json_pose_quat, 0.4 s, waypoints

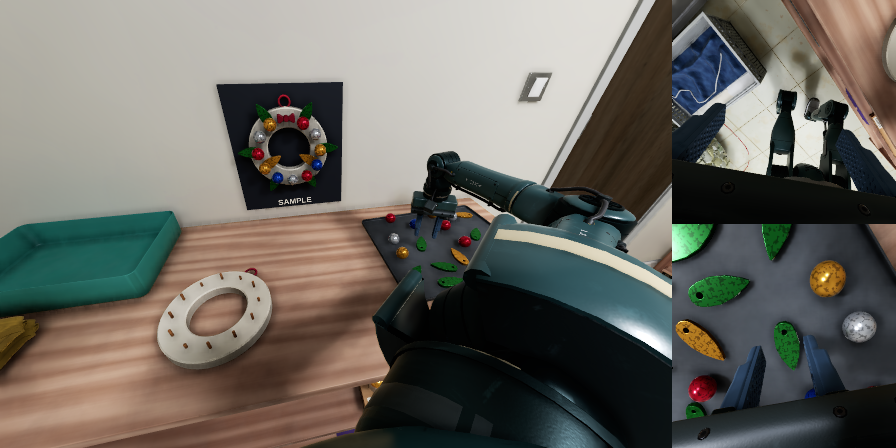R 251 -680 72, 0 0 -100, 91 42 0, 39. L 362 206 346, 0 0 -100, 0 -100 0, 110. Base. Head -50 35. Camera 86 -68 506, 53 -63 -57, -77 -64 0
{"right": {"position": [0.251, -0.680, 0.072], "rotation": [0.002, -0.538, -0.843, 0.000], "gripper": 0.039}, "left": {"position": [0.362, 0.206, 0.346], "rotation": [0.000, 1.000, 0.000, 0.000], "gripper": 0.110}, "base": [0.000, 0.000, 0.000], "head": [-0.874, 0.612]}

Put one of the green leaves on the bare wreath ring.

{"right": {"position": [0.250, -0.680, 0.016], "rotation": [-0.003, -0.538, -0.843, 0.001]}}
